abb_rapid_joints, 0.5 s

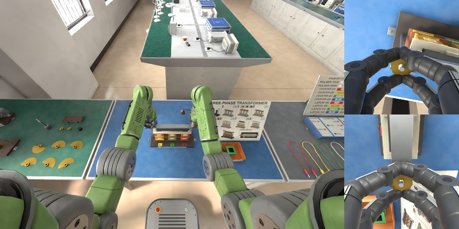R joints -8 9 36 70 114 155 121, 545 -136 1022, 0 -1 -100, 100 1 0, 0, tips 19 -4 145, 18 3 145, -18 6 145, -18 -6 145. L joints -8 -4 80 25 136 124 -114, 547 134 1024, 1 0 -100, 20 -98 0, 0, tips 20 2 146, 18 -6 147, -18 -4 146, -18 6 147. Torso joints 848. Base. Head 0 52. Camera 111 0 1687, 61 0 -79, 0 -100 0
T_ROB_R: MoveAbsJ [-7.8,9.5,36.4,69.7,113.6,154.9,121.1], vmax, fine, tool0;
T_ROB_R: g_MoveTo 0.0;
T_ROB_R: Set_thumb [19.2,-4.2,144.8];
T_ROB_R: Set_index [18.4,3.3,145.0];
T_ROB_R: Set_middle [-18.4,6.0,145.3];
T_ROB_R: Set_ring [-18.4,-6.3,145.4];
T_ROB_L: MoveAbsJ [-8.0,-4.5,79.6,25.3,136.4,124.3,-113.9], vmax, fine, tool0;
T_ROB_L: g_MoveTo 0.0;
T_ROB_L: Set_thumb [19.9,2.3,146.1];
T_ROB_L: Set_index [18.4,-6.5,147.0];
T_ROB_L: Set_middle [-18.4,-3.7,145.6];
T_ROB_L: Set_ring [-18.4,5.9,146.9];
Set_torso [847.5];
Set_base [0.0,0.0,0.0];
Set_head [0.0,52.1];

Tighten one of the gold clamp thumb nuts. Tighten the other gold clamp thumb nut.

T_ROB_R: MoveAbsJ [-7.6,11.3,33.1,72.6,110.1,159.1,157.2], vmax, fine, tool0;
T_ROB_R: g_MoveTo 22.2;
T_ROB_R: Set_thumb [18.0,-20.5,146.8];
T_ROB_R: Set_index [18.4,20.1,146.5];
T_ROB_R: Set_middle [-18.4,20.2,146.2];
T_ROB_R: Set_ring [-18.4,-20.1,146.3];
T_ROB_L: MoveAbsJ [-8.0,-5.3,84.0,20.3,137.9,122.0,-152.7], vmax, fine, tool0;
T_ROB_L: g_MoveTo 21.4;
T_ROB_L: Set_thumb [18.4,19.9,146.8];
T_ROB_L: Set_index [18.4,-19.8,146.3];
T_ROB_L: Set_middle [-18.4,-20.4,146.4];
T_ROB_L: Set_ring [-18.4,20.2,146.3];
Set_torso [843.9];
